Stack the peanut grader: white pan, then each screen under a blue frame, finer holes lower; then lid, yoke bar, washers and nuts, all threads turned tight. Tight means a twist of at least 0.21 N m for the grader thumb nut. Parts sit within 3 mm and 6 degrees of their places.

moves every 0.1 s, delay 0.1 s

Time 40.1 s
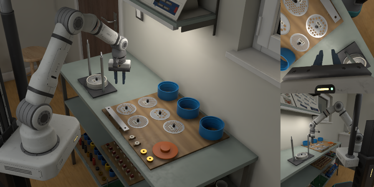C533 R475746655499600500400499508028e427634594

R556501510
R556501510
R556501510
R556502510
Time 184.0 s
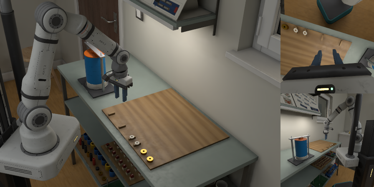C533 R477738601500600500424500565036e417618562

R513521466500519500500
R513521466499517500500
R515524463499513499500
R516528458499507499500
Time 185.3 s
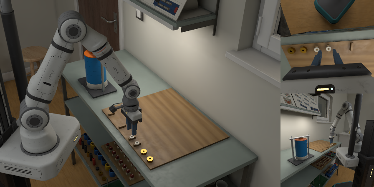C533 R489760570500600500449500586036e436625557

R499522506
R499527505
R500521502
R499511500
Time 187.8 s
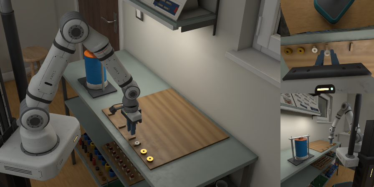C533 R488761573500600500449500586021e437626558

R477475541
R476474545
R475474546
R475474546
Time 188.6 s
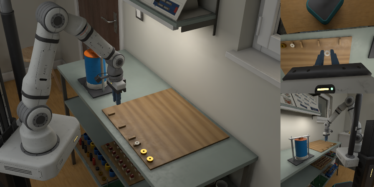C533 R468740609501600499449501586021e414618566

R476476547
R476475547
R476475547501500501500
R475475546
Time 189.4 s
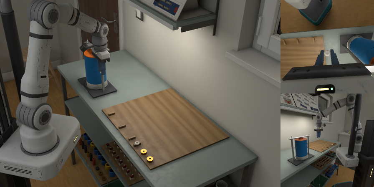C533 R449720646500600500449501586021e407619575

R477477548
R478480549
R479482551
R481485552
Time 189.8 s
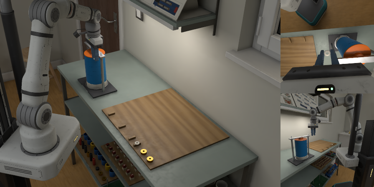C533 R440713663500600500449501586021e406622582

R482487553
R483489553
R483489554
R484491555
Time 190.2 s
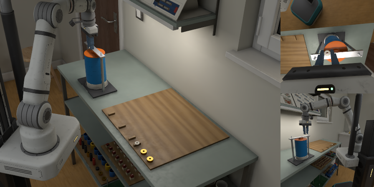C533 R432706687500600499450501586021e406632601

R485493554
R486497549
R488501542
R492509528
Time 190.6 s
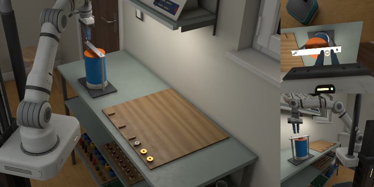C533 R426704707500600499450501586021e406647618

R497515515
R500512505
R500505501
hold
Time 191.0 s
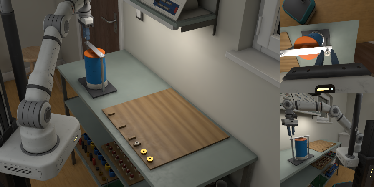C533 R424708713500600500450500586021e406651622

hold
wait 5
R501501500
R502502500
R502504500
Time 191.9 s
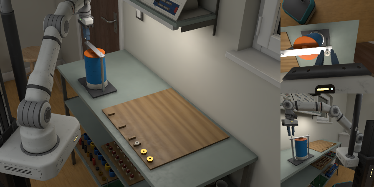C533 R425709713500600500450500586021e406651622

R501505499
R500505499
R500505500
R500507500
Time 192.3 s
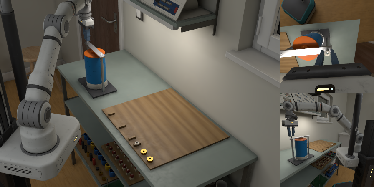C533 R425710713500600500450500586021e406651622

R500500500
hold
hold
hold
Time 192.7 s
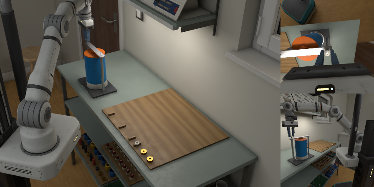C533 R425711713500600500450500586021e406651622

R501500500
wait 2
R501498500
R501497500
R500499500
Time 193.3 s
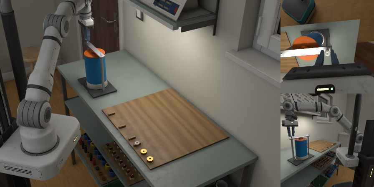C533 R425710713500600500450500586021e406651622

R500503500
R500506500
R500507500
R500500500
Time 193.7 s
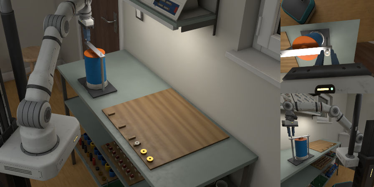C533 R425710713500600501450500586021e406651622

hold
hold
hold
hold
hold
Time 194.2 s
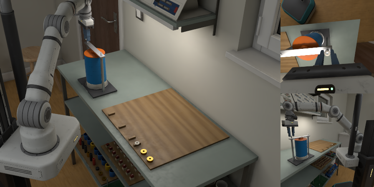C533 R425710713500600500450500586021e406651622

hold
R500501500
hold
R500502500
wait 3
R500502499
hold
R499501500
R500501501
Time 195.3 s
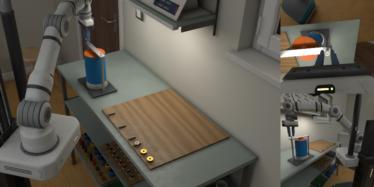C533 R425710713500600500450500586021e406651621

R501501500
R501501500
R501501499
R501502500
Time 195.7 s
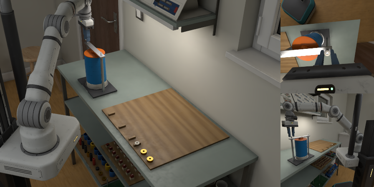C533 R425711713500600500450500586021e406651622

R501502500
R500502500
hold
R500502500500500501500
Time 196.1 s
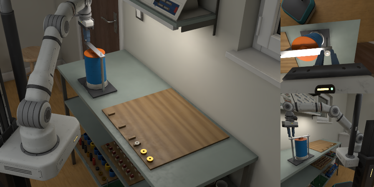C533 R425712713500600500450500586021e406651622

hold
R500502500
hold
R500502500
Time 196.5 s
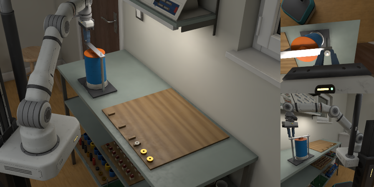C533 R425712713499600500450500586021e406652622

R500502500
R500502500
R500502499
R500502499
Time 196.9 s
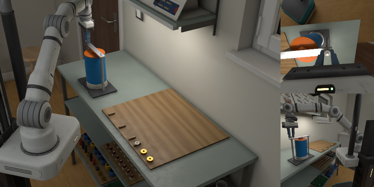C533 R425713713499600500450500586021e406652622

R500502500
hold
R500502500
R500502500
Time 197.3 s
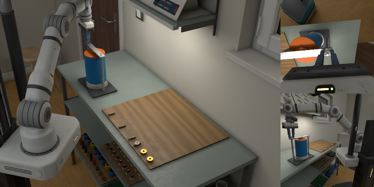C533 R425714713499600500450500586021e406652622

R500502500
R500502500
R500502500
hold
R500503500500500500500
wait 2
R500502500500500500500
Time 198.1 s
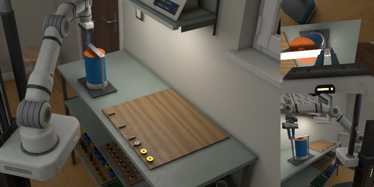C533 R425714713500600500450500586021e406652622

hold
R500500500
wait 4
R500500500500500500510
R500500500500500500505
hold
hold
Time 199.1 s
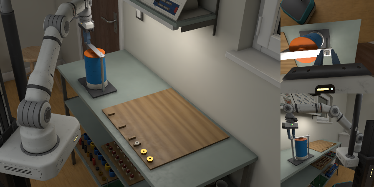C533 R425714713500600500450500586027e406651622

hold
R499500501
R499500503
R500500501
R502500496
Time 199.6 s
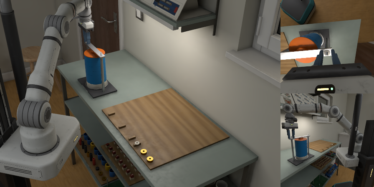C533 R425714714500600500450500586026e406652622

R502491495
R501479498500500500509
R502474493
R504478481
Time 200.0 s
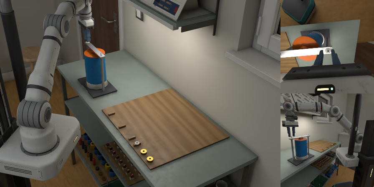C533 R425708712500600500449500586028e406650621

R510482464
R515485452
R518491445
R519496443
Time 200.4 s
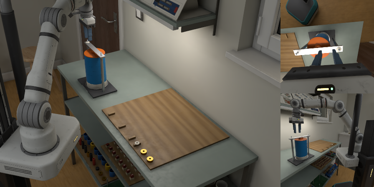C533 R429703698500600500449500586034e406639610

R520501443
R522505445
R523510446
R523513447
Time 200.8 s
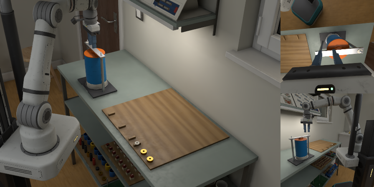C533 R438704675500600501449499586034e407626591

R523516447
R524518448
R525521449
R525522451
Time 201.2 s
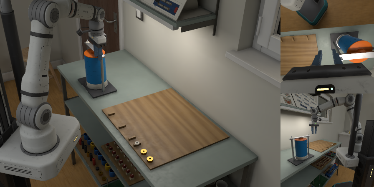C533 R447711654499600501449499586034e407620578

R524523451
R524523451
R525523450
R525523450
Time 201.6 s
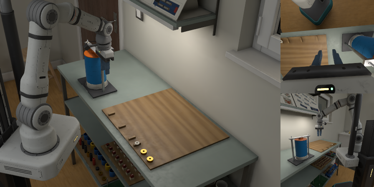C533 R457720634499600500449499586034e408618569

R525523451499500499500
R525523451
R525523451
R525523451
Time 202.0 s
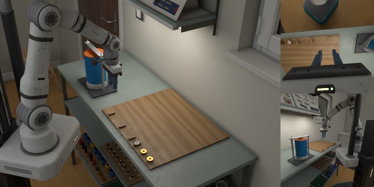C533 R467729615499600500449500586034e410617563

R525524451
R525524451
R525524451
R525524451499501499500
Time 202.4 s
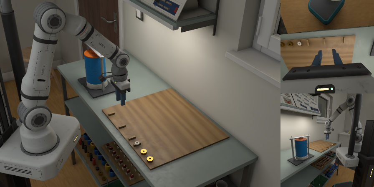C533 R477739595499600500449499586034e416618560

R526524451
R526525451
R525526451
R524527452
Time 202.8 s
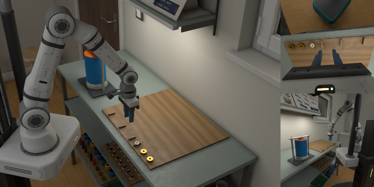C533 R488750573500600500450499586034e429621556

R521525459
R517523469
R511516482
R505507492
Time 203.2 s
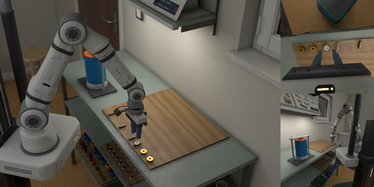C533 R495759560499600500450499586034e438625552

hold
hold
hold
R499512503
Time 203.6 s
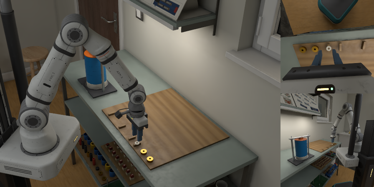C533 R495759559500600500450500586034e440626552

R498523506
R499527505
R500521503
R500511500
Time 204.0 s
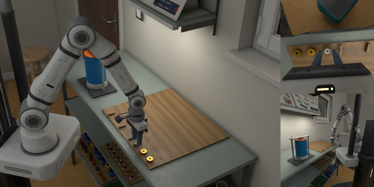C533 R495768561500600500450500586034e445629553

hold
hold
R500500500500500500466
hold
hold
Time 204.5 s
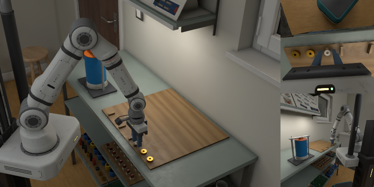C533 R495770561500600500450500586033e447631554

hold
hold
hold
R500498500
R500492500
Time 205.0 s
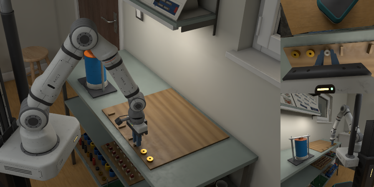C533 R495770561500600500450500586021e447631554

R500485500
R500481500
R499483500
R500489500
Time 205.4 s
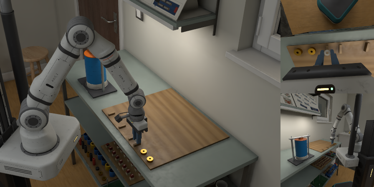C533 R495764561500600500450500586021e442628553

hold
hold
hold
R495490511
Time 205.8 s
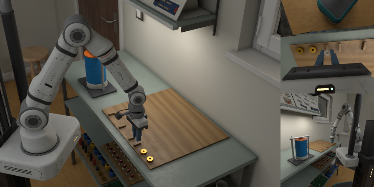C533 R495762561500600500450500586021e441627553

R490480523
R485472536
R482470542
R481468546
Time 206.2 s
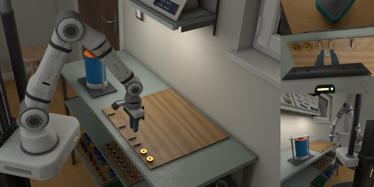C533 R490753573500600499450501587021e432623557

R480468547
R481468548
R481469547
R481469547
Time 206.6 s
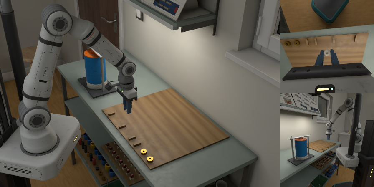C533 R483741590501600499450501587021e423620560

R480469548
R480470548
R481470548
R481469548
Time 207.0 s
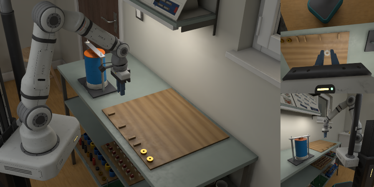C533 R475729608501600499450501587021e414618562

R480469548501499501500
R480471548
R479473548
R479476550
